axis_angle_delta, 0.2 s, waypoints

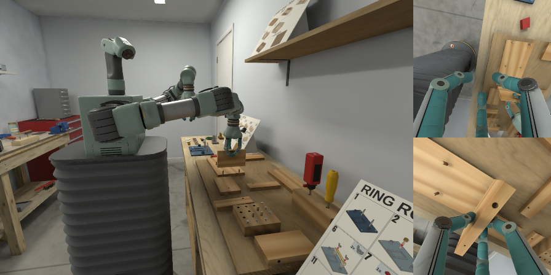R 529 90 147, -3 2 -100, 2 -100 -3, 10, tips 0 -21 146, 2 7 145, -8 7 143. L 335 271 315, 0 0 -100, 78 63 0, 42, tips 0 29 146, 24 -14 146, -25 -15 147. Base. Camera 229 -854 462, 17 96 -22, 98 -18 -1

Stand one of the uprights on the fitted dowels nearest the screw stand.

right position: 0.0 0.0 -0.6; rotation: -0.04 -0.02 1.00 2.4; gripper: 1.0; thumb: -0.1 2.6 -1.4; index: -1.5 -2.4 -1.7; middle: 1.8 -1.2 -1.5
left position: 0.0 -0.1 0.0; rotation: 0.27 0.96 0.12 0.1; gripper: 4.2; index: 0.0 0.0 0.0; middle: 0.0 0.0 0.0
base: 0.0 0.0 0.1
